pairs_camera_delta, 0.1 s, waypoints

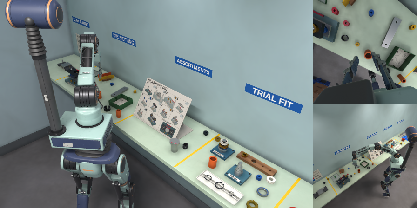R -448 -212 2059, -1 85 53, 100 2 -2, 49. Base. Camera 1089, 0 -85 -53

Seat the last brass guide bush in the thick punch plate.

position x=+1 y=+0 z=+0 rotation rx=+0.1 ry=+0.0 rz=+0.0 | base forward=-42 left=-51 turn_left=+0.0
